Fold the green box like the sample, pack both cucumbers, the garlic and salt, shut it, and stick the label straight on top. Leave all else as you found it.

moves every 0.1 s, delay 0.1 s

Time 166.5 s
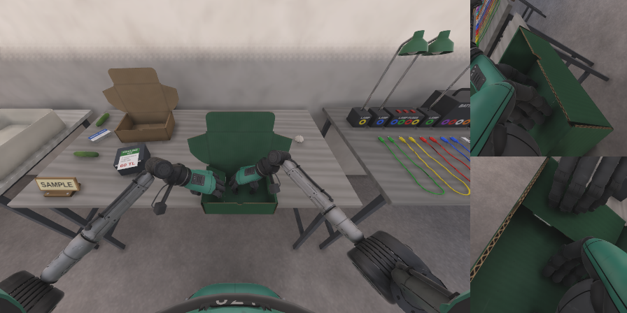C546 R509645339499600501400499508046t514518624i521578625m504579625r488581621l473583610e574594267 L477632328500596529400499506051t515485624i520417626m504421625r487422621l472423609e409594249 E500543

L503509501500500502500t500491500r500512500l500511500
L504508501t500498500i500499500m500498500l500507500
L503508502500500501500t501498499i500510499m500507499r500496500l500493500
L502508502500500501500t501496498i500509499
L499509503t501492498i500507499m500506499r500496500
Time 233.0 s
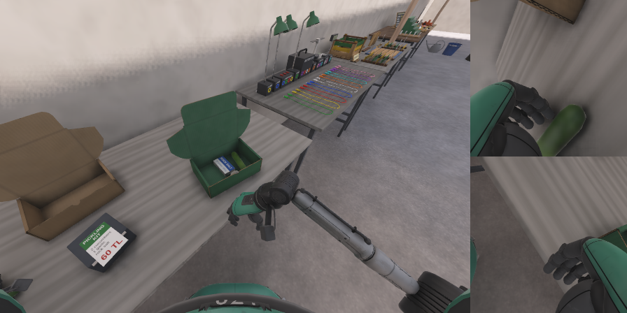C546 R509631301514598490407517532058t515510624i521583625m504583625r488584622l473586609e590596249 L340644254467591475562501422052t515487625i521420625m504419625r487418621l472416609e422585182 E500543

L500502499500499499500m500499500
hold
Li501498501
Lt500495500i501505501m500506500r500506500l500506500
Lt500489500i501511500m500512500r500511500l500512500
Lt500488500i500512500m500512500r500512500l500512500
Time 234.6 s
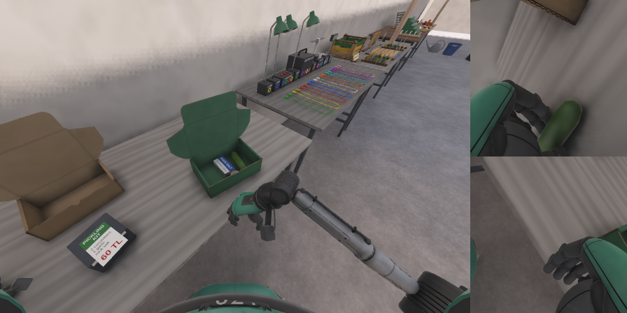C546 R509631301514598490407517532058t515510624i521583625m504583625r488584622l473586609e590596249 L340644255468591475563501422022t516472624i521433626m504435626r487440622l472439609e423586182 E500543

L500494498
L500485499
L500474500t500491498i500505498r501501500e493489493
L500466500
L499462500t500490498i500506499
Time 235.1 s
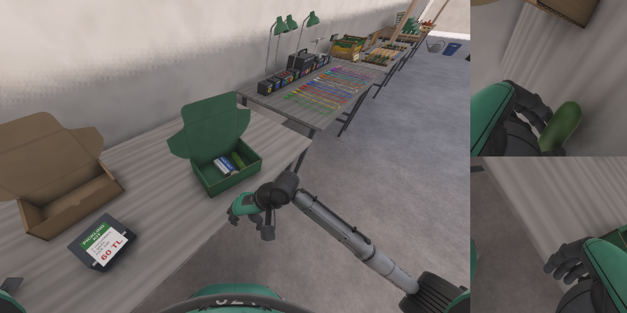C546 R510631301514598490407517532058t515510624i521583625m504583625r488584622l473586609e590596249 L341635254468591475563500422023t516472624i521434625m504435625r488441621l472439609e421582180 E500543

L499469500t500488497i500507499
L500483500t500487496
Lt500487497i499507498
hold
hold
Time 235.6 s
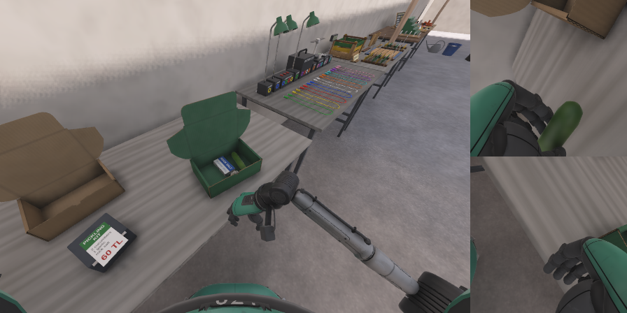C546 R510631301514598489407517532058t515510624i521583625m504583625r488584622l473586609e590596249 L341627254468591475562500422022t516472624i521434626m505435625r488441622l472439609e419580178 E500543

hold
R508505496499499501500 L512497518499505499500
R514510492 L524494537498510498500
R513509493 L531492549498512498500
L531492549498512497500
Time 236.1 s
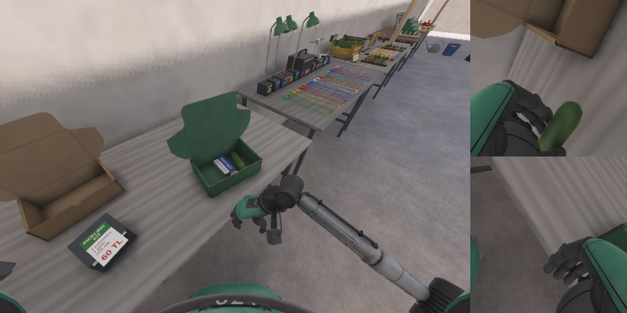C546 R513634299513599489406516531058t515510624i521583625m504583625r488584622l473586609e594595246 L350625268467592476552497415022t516472624i521434626m505435625r488441622l472439609e415581182 E500543

L531493548498512497500
L531493547498513497500e476501522
L532493545499512497500e476501524
L534492545499512498500
L536493544499512498500
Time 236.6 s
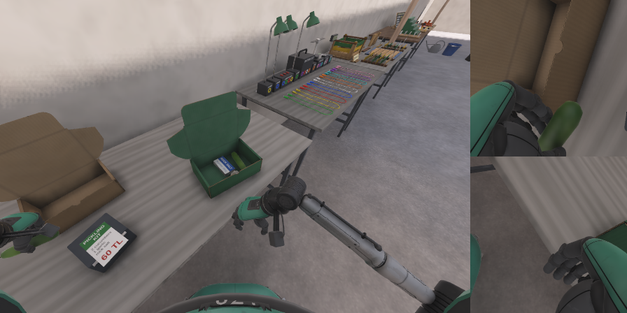C546 R514634298513598489406516531058t515510624i521583625m504583625r488584622l473586609e594595245 L364622290467592480535492407022t516472624i521434626m505435625r488441622l472439609e404582194 E500543

L537493544499512498500
L538494542499512498500
L540494540499512499500
L542494537500512499500
L544494535500512499500
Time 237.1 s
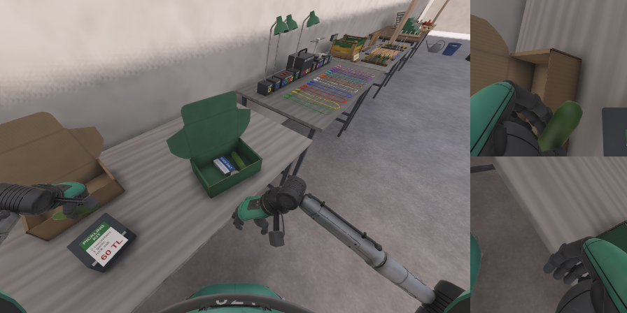C546 R514633298513598489406516531058t515510624i521583625m504583625r488584622l473586609e594595245 L384619311465592485514489402022t516472624i521434626m505435625r488441622l472439609e395583211 E500543

L546494533501512499500
L548493532501512499500
L549494529501512499500
L550494528501512499500
L551495525502511500500r500502499
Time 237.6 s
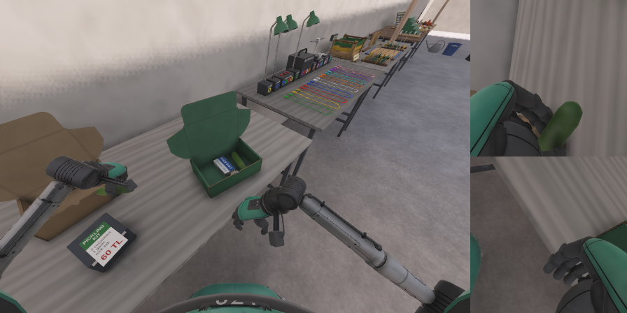C546 R514633298513598489406516531058t515510624i521583625m504583625r488584622l473586609e594595245 L408617326463593493494490401022t516472624i521434626m505435625r488441622l472439609e394586229 E500543

L552495524502511500500
L553495522502511500500
L553496522502512499500
L553497522503512499500
L552498522503512500500
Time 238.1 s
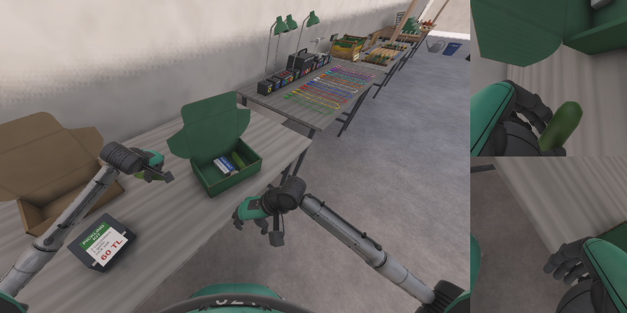C546 R513633298513598489406516531058t515510624i521583625m504583625r488584622l473586609e594595245 L434615338463593503474493404022t516472624i521434626m505435625r488441621l472439609e403591245 E500543

L552499522503511500500
L552500523503511500500
L552500523503512500500
L552501522503512500500
L551502522503512500500
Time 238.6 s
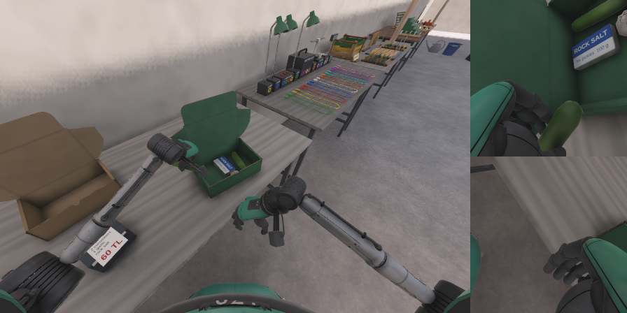C546 R513633298513598489406516531058t515510624i521583625m504583625r488584622l473586609e594595245 L460615351463592514456496410022t516472624i521434626m505435625r488441621l472439609e417594259 E500543

L549505521503511500500
L539517517503509499500
L526531511502506499500
L512542505
L504545501501501500500
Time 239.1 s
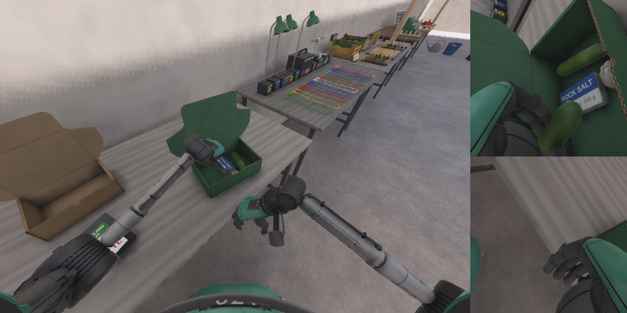C546 R513633298513598489406516531058t515510624i521583625m504583625r488584622l473586609e594595245 L478628359466591522444499417022t516472624i521434626m505435625r488441621l472439609e427595264 E500543

L499543499
L499537499
L499528499
L500519500
L499510500
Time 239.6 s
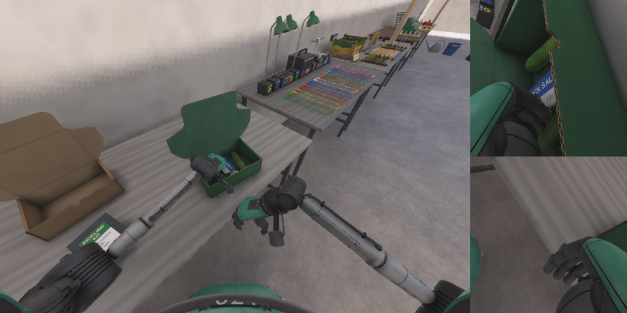C546 R513633298513598489406516531058t515510624i521583625m504583625r488584622l473586609e594595245 L478643359466591523444500417022t516472624i521434626m505435625r488441621l472439609e429597261 E500543

Lt500491498i500505499m499504499
hold
Lm500503499r500501500
hold
hold
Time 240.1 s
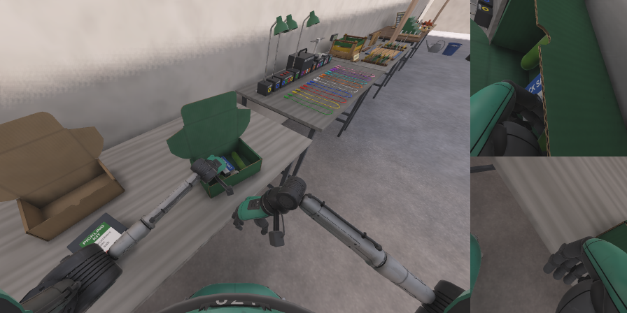C546 R514633298513598489406516531058t515510624i521583625m504583625r488584622l473586609e594595245 L477644359466591523444500417023t516473625i521434626m504435626r488441621l472439609e429597261 E500543

Rt500504500i500497500m500497500r500497500l500498500 L500498500t499493498i500504499
Rt500509500i500492500m500492500r500492500l500493500 L500495500t500498500i500501500m500501500
Rt500512500i500488500m500488500r500488500l500489500 L500486500t500501500i500499500m500499500r500499500l500499500
Rt500502500i500499500m500499500r500494500l500494500 L500475500t500501500i500498500r500498500l500498500
Rt500507499i500497500m500499500r500495500l500494500 L500460500t500501500i500498500m500498500r500497500l500497500
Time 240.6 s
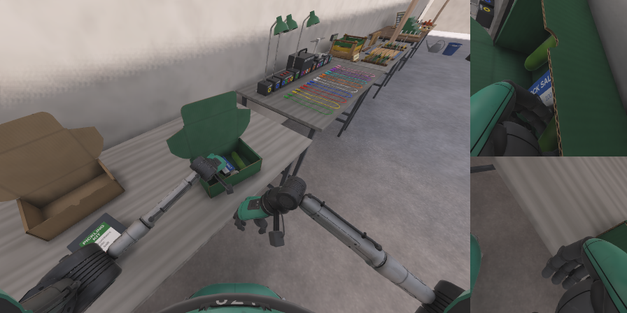C546 R514633298513598489406516531039t515520624i521574625m504574625r488573622l473576610e594595245 L477639359466591523444500417026t516475625i521433626m504434626r488440621l472438609e429597261 E500543

Rt500502500i500496500m500496500r500497500l500498500 L500451499t500502500i500498500m500497500r500497500l500497500
Rt500503500m500495500l500497500 L498447497499502499500t500505500i500495500m500494500r500493500l500493500
Rt500499500i500499500m500499500 L496453492497505498500t499506500i500493500m500492500r500490500l500487500e487489509
Rt500507499i500496499m500499499 L491469487495510496500i500495499r500489500
Rt500501500i500499500m500498500 L487487481493513495500r500492500
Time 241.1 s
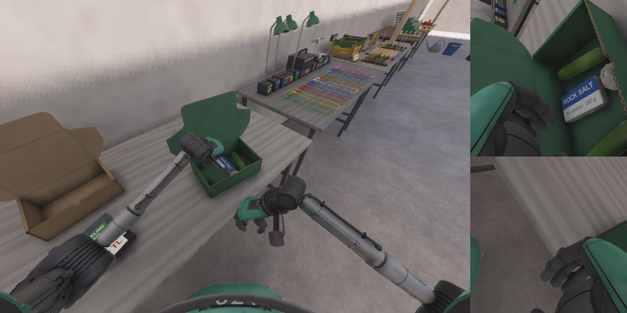C546 R513634299513599489406516531033t515523624i521570625m504572625r488570622l473573610e594595245 L476617356470593523438499421039t516480625i521426626m504426626r488429621l472425609e423593265 E500543

Rt500503500i500497500m500498500 L485498477491515494500
Rt501508498i500495499m500497499 L485500477491516493500m500500499
Rt500499500i500501500m500499500 L486500477492516493500
L486501478492516493500
Rm500501501 L486501478491516494500
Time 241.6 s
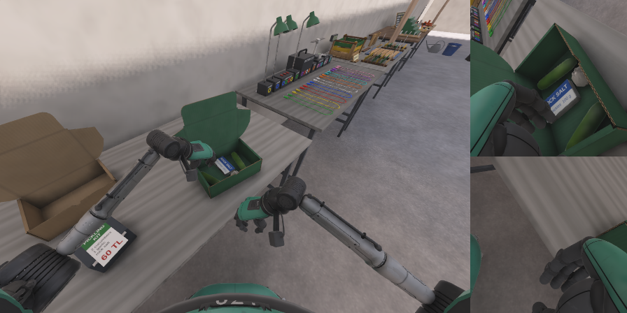C546 R513634299513598489406516531028t515526624i521568625m504569625r488570622l473573610e594595245 L470616344486598516419498441041t515481625i521425625m504425625r488425621l472424609e410590258 E500543

L485501478491516494500i500501500
L485501478491515493500
L485501478492515493500
L485501478492516494500
L486500479492515494500
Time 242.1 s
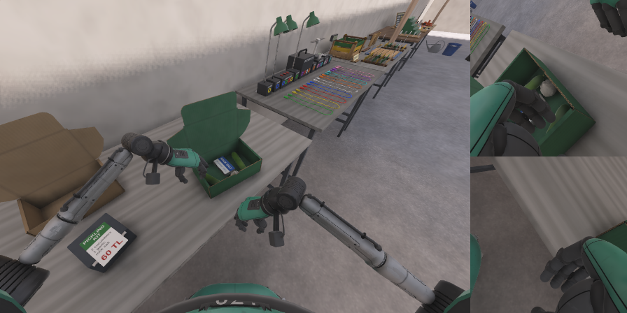C546 R514634299513598489406516531031t515524624i521569625m504570625r488570622l473573610e594595245 L463616332500600504406501466041t515481625i521426625m504425625r488425621l472424609e402587253 E500543

L492500487494510496500
L497500495
hold
hold
B502497504
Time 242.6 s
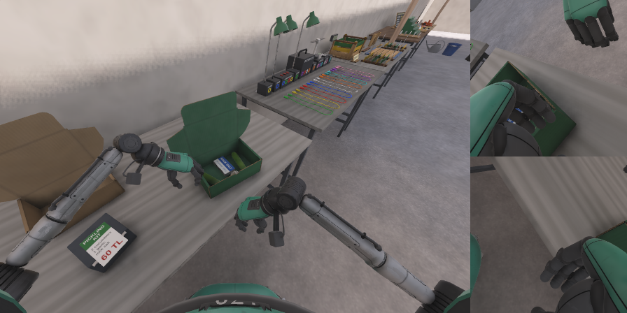C546 R513634299513598489406516531031t515524624i521569625m504570625r488570622l473573610e594595245 L461616329504600499403503474041t515481625i521426625m504425625r488425621l472424609e400586253 E500543

B507488515
B515474532
B524462547
R505501503499500501500 B531453558
B534448564
